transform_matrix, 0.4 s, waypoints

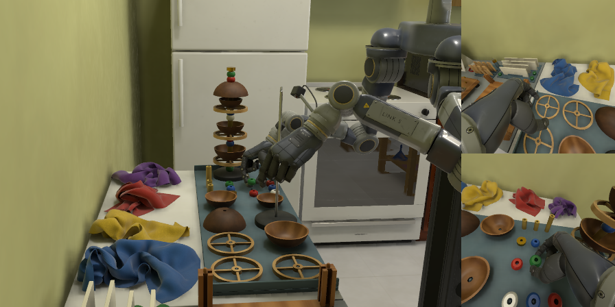R 499 -206 50, 13 40 -91, 95 -30 0, 10, tips 15 30 124, 16 66 125, 7 44 65, -9 41 57, -21 40 52. L 531 292 226, 23 -32 -92, -81 -59 0, 29, tips 15 -16 125, 15 -78 125, 7 -43 75, -10 -40 66, -21 -39 60. Base. Camera 747 1347 601, -11 -95 -28, -99 11 1
right matrix: 0.273 0.954 0.126 0.499 0.864 -0.301 0.403 -0.206 0.422 -0.001 -0.906 0.050; gripper: 0.010; thumb: 0.015 0.030 0.124; index: 0.016 0.066 0.125; middle: 0.007 0.044 0.065; ring: -0.009 0.041 0.057; little: -0.021 0.040 0.052
left matrix: 0.544 -0.807 0.232 0.531 -0.741 -0.591 -0.318 0.292 0.393 0.001 -0.919 0.226; gripper: 0.029; thumb: 0.015 -0.016 0.125; index: 0.015 -0.078 0.125; middle: 0.007 -0.043 0.075; ring: -0.010 -0.040 0.066; little: -0.021 -0.039 0.060
base: 0.000 0.000 0.000

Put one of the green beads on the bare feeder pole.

right matrix: 0.188 0.978 0.085 0.499 0.887 -0.207 0.412 -0.170 0.421 -0.002 -0.907 0.133; gripper: 0.000; thumb: 0.016 0.043 0.120; index: 0.018 0.052 0.121; middle: 0.007 0.045 0.063; ring: -0.010 0.042 0.056; little: -0.021 0.040 0.051
left matrix: 0.544 -0.807 0.231 0.531 -0.742 -0.591 -0.317 0.292 0.392 0.001 -0.920 0.226; index: 0.015 -0.077 0.126
